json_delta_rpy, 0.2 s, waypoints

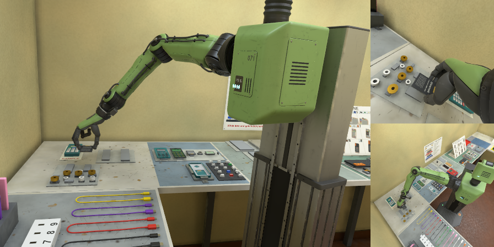R 419 -582 98, 2 1 -100, 97 -24 2, 42, tips 15 17 125, 24 74 126, 7 74 125, -10 42 57. Base. Camera 579 554 478, -46 -86 -23, -89 45 7

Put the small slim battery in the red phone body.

{"arm": {"position": {"x": 0.1, "y": -0.1, "z": 47.8}, "rotation": {"roll": -0.7, "pitch": 1.1, "yaw": -0.4}, "grip": 0.29, "thumb": {"thumb_x": 0.6, "thumb_y": 9.5, "thumb_z": -1.1}, "index": {"index_x": -0.8, "index_y": -3.8, "index_z": -1.1}, "middle": {"middle_x": -0.2, "middle_y": -3.6, "middle_z": -0.8}, "ring": {"ring_x": -0.2, "ring_y": -0.7, "ring_z": 0.8}}}
